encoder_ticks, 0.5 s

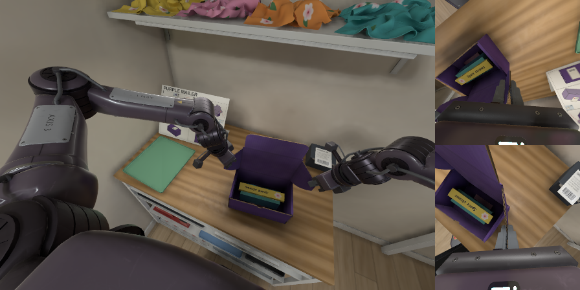R joints 100 47 -113 102 -53 1 -83, 539 -153 202, 23 25 -94, 75 -66 0, 2. L joints 101 52 -113 116 -57 -11 120, 490 163 203, 31 -17 -94, 50 87 1, 11. Torso joints 818. Base. Camera 128 34 728, 61 29 -74, 43 -90 0
3191,2579,760,3205,1441,2063,1098,2,3198,2645,761,3367,1402,1919,3417,11,818,0,0,2048

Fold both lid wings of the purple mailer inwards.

3172,2551,783,3291,1404,1911,1416,0,3171,2571,785,3389,1361,1847,3625,25,820,0,0,2048
